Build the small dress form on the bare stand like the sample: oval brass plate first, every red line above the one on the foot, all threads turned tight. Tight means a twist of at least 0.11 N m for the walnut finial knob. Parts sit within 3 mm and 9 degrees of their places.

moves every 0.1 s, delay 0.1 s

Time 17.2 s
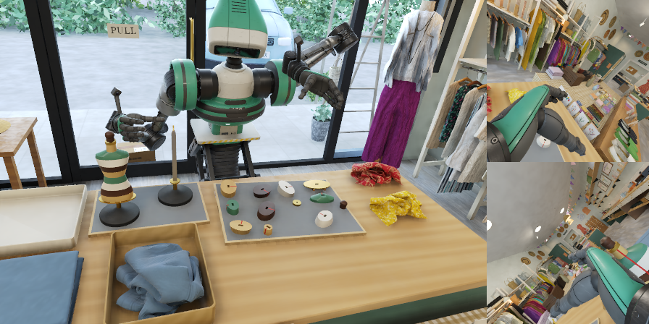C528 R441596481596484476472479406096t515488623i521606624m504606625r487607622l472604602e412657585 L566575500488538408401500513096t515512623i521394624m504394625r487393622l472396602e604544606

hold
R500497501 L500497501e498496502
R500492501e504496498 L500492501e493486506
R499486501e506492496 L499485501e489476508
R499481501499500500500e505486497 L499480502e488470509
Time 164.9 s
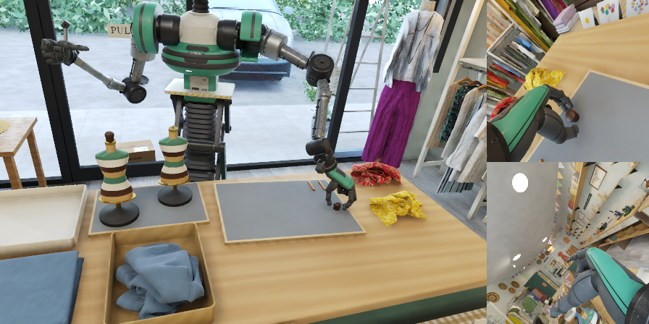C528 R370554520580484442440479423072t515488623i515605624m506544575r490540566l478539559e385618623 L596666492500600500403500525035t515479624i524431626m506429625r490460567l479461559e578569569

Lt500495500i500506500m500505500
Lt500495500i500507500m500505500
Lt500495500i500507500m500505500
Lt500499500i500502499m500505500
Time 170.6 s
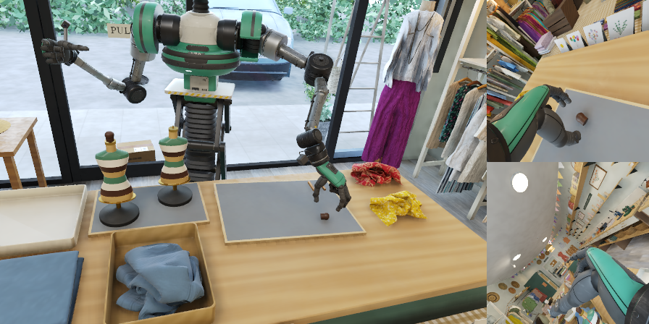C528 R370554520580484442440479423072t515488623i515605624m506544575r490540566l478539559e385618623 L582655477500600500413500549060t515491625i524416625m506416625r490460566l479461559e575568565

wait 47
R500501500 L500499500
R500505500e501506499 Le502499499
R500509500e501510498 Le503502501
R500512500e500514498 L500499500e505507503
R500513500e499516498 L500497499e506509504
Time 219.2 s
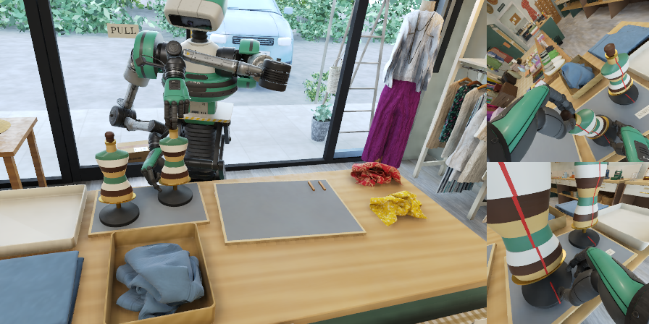C528 R445661501551578464443500418022t515521624i515572626m506543574r490541566l479539559e378642601 L453602495500600500481500598009t515466624i524445625m505437624r490457556l478458551e532567529

hold
hold
L500501500500500499500
hold
L500501501
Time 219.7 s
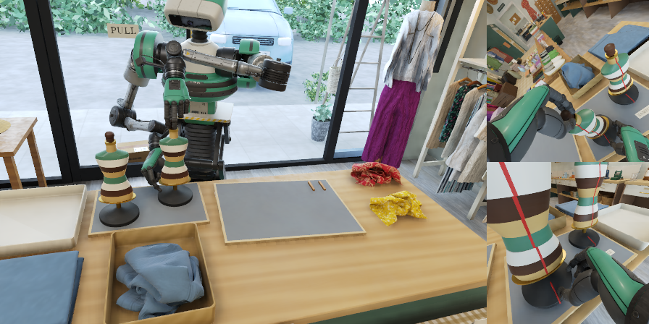C528 R445661501551578464443500418022t515521624i515572626m506543574r491541566l479539559e378642601 L453602495501600500481500598009t515466624i524445625m505437624r490457556l478458551e532566529

L501500501
R501506501t497498500 L501500500t499487496m501511496
R501505501i500501499 L501500499
L501501499m500512495
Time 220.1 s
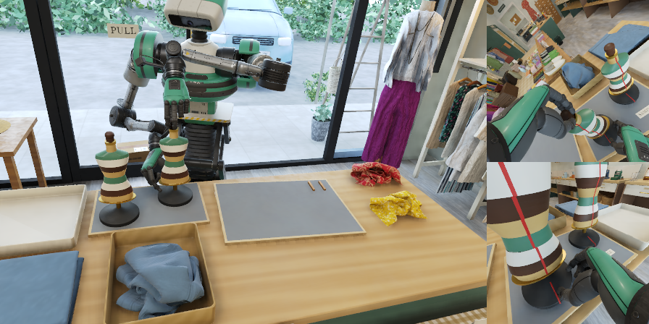C528 R445662500551578464443500418022t515521624i515572626m506543574r490541566l479539559e378642601 L453602495501600500481501598009t515465623i524445625m505437624r490457556l478458551e532566529

R501505500
Rt496498501i500500501 L501502500
hold
R501506500 L502500501
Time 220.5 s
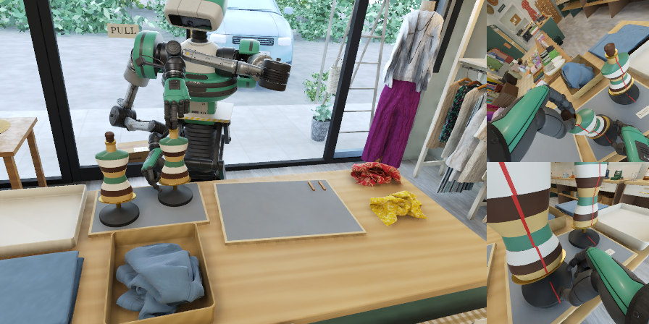C528 R445662501551578464443500418022t516521624i515573625m506543574r491541566l479539559e378642601 L453602495501600500481501598009t515465624i524445625m505437624r490457556l478458551e532566529

R501506500 L502500499
hold
L501501499
L501502499
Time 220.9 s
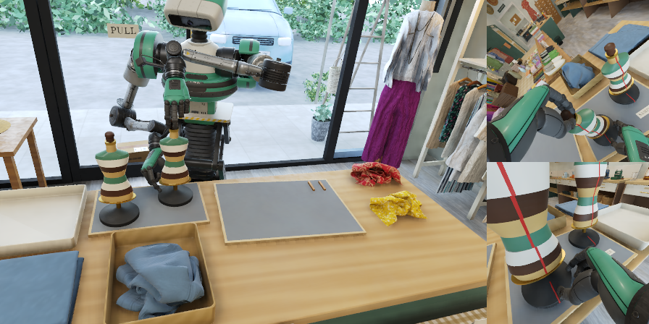C528 R445662501551578465443500418021t516522625i515573626m506543574r490541566l479539559e378642601 L453602495501600500481501598009t515465624i524445625m505437624r490457556l478458551e532566529

hold
L501502499
Rt495497500 L502501499
L502500499
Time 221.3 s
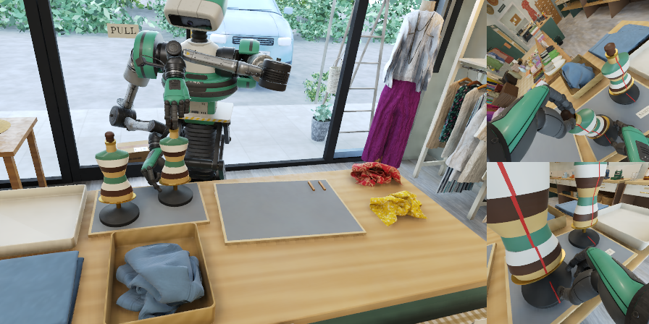C528 R445662501551578464443500418021t516522625i515573626m506543574r490541566l479539559e378642601 L453602495501600500481501598009t515465624i524445625m505437624r490457556l478458551e532567529

hold
L501501498
hold
L501502499
Ri499499499
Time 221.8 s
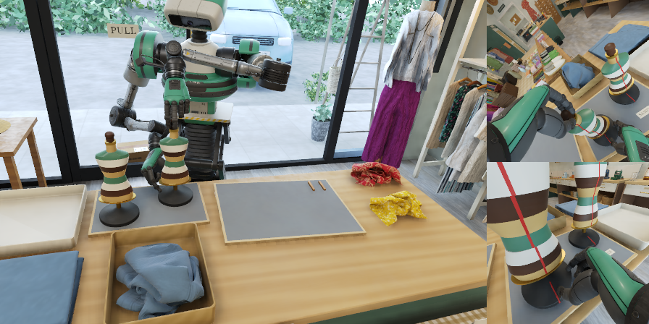C528 R445662501551578464443500418021t516521625i515573626m506543574r490541566l479539559e378642601 L453602495501600500481501598009t515466624i524445625m505437624r490457556l478458551e532567529

L502501498
L501500497t498487495m501512495
Rt494497499 L501501498
hold
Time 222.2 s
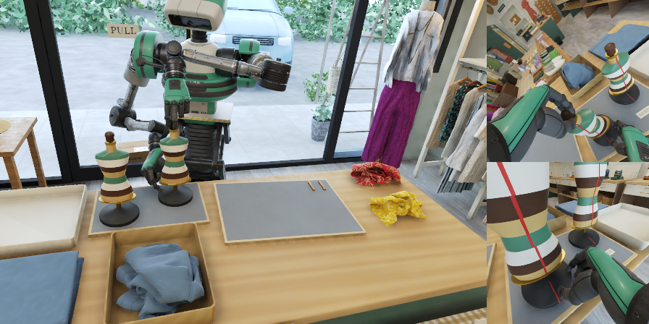C528 R445662501551578464443500418021t516522625i515572625m506543574r490541566l479539559e378642601 L453602494501600500481500598010t515466624i524445625m505438624r490457556l478458551e532567529

hold
Rt494497500i500501501 L500502499
L501502498
L501500498
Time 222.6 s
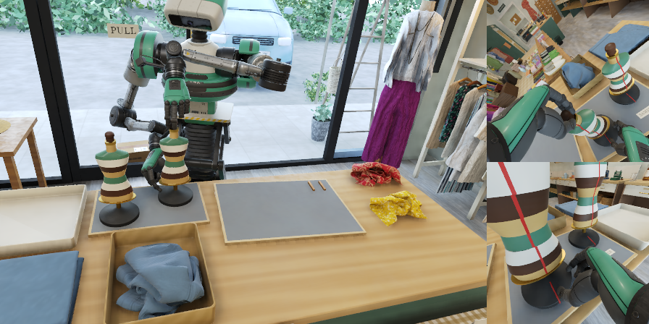C528 R445662501551578464442500418021t516521624i515571625m506543574r490541566l479539559e378642601 L453602494501600500481501598010t515466624i524445625m507438624r490457556l478458551e532567529

R501505500i500502501 L500500498
Rt494498501 L500501499
L500502499
R501506500t495499500
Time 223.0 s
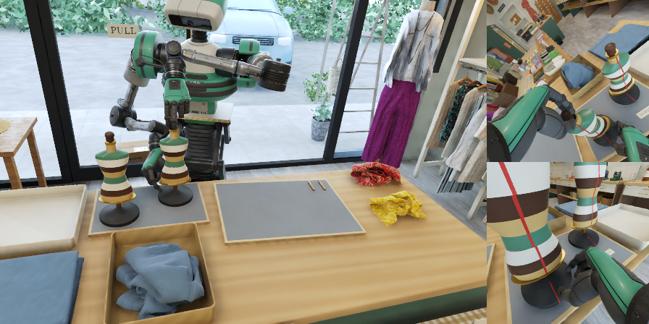C528 R445662501551578464442500418021t515521624i515571626m506543574r490541566l479539559e378642601 L453602494501600500481501598010t515467624i524446625m507438624r490457556l478458551e532567529

Rt495498500i500501500
L500502498
Ri500500499 L499501497
L499500497
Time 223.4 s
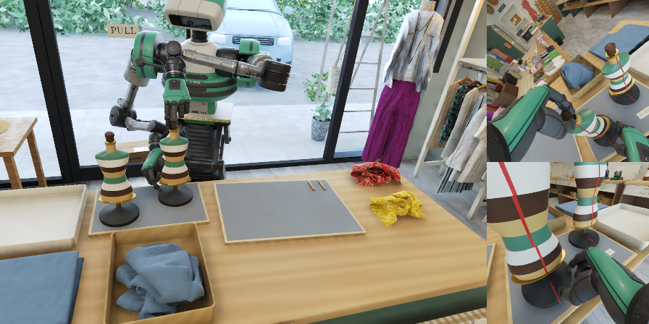C528 R445662501551578464443500418021t515522624i515573626m506543574r490541566l479539559e378642601 L453602494501600500481501598010t515467624i524446625m507438624r490457556l478458551e532567529

L498499497
L498499498
L499500499t500484495i500499500m499510496
hold
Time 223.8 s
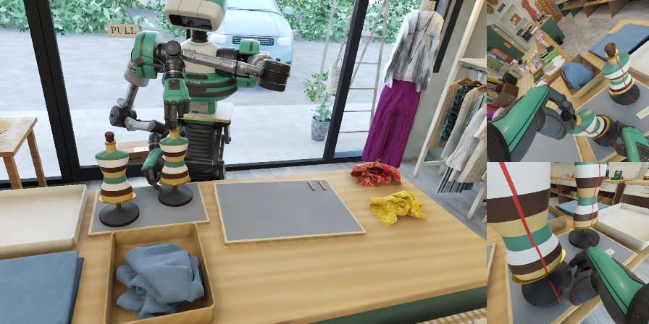C528 R445662501551578464443500418021t515522624i515573625m506543574r490541566l479539559e378642601 L453602494502600500481500598010t514467624i523446625m507438624r490457556l478458551e531567529

L499501499
L500502499
hold
Rt496497500 L499502498
L497501498
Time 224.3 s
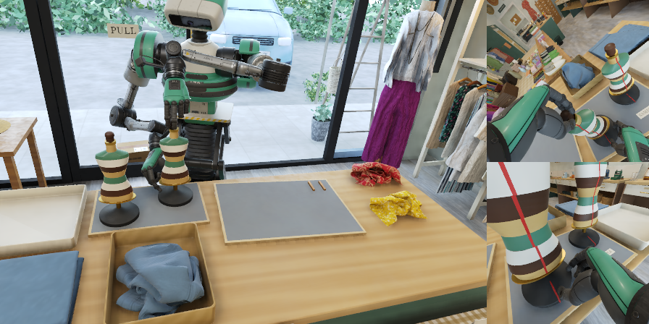C528 R445662501551578464443500418021t515522624i515573625m506543574r490541566l479539559e378642601 L453602494501600500481501598010t514466624i524445625m506438624r490457556l478458551e532567529

L498500498
L500500499
L500501499t502485495i499506498
L500502499t502486496m500510496
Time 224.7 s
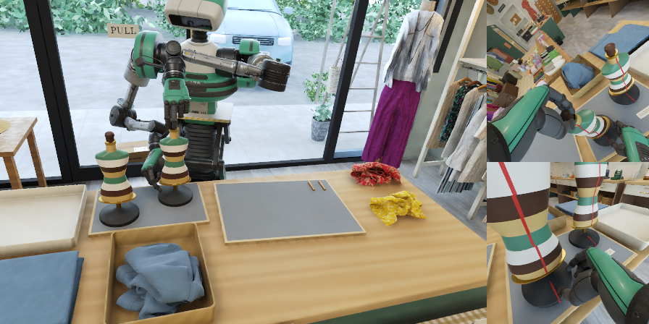C528 R445662501551578464443500418021t515521624i515573625m506543574r491541566l479539559e378642601 L453602494502600500481501598010t514466624i524445625m506438624r490457556l478458551e531567528

Lt501490497i499503499m500508497
L499502499t501488496m500509496
L498502500t501486495i499502499m500510496
L498501500t502485495i499503499m500511496
L499500499
L500501499
hold
L499502499
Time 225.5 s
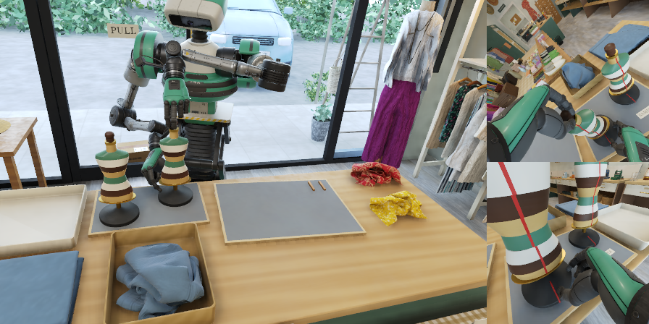C528 R445662501551578464443500418021t515521624i515573625m506543574r491541566l479539559e378642601 L453602494501600500481501598009t515466624i523447624m506437624r490457556l478458551e531567528

Ri500499501
L499502500
L498501501
L499501500
hold
Ri499501500 L500501500
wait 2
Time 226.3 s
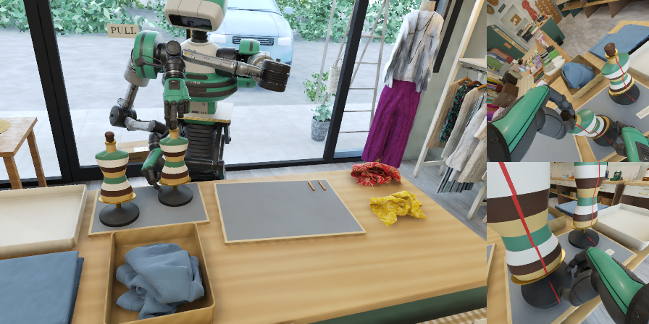C528 R445662501551578464442500418022t515521624i515572626m506543574r491541566l479539559e378642601 L453602494501600500481501598009t515466623i523447624m506437625r490457556l478458551e531567528

Rt496499501i500501499 L499500501
hold
L500500500
L500501499
hold
R501505499i500500501 L500502499
R501506499t496498500 L500502500
